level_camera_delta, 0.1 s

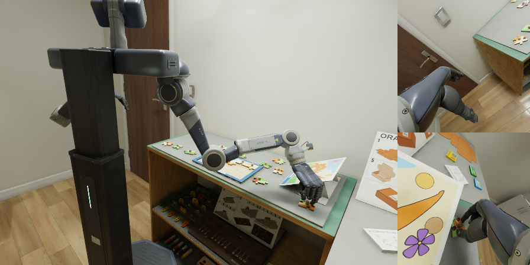R 430 479 673, 2 100 -2, 47 -3 -88, 9, tips 15 30 125, 16 64 126, 6 44 74, -10 40 66, -21 39 59. L -517 325 1364, 3 100 2, -76 4 -64, 96, tips 15 12 123, 21 -106 124, 4 -106 125, -13 -107 122, -28 -104 102. Base. Camera 518, 1 32 95, 100 -4 0

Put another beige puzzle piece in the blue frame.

R501505500500500500492t500506499i501493499m500499500r500500500l500500500 L500500500500500500500 B500500500
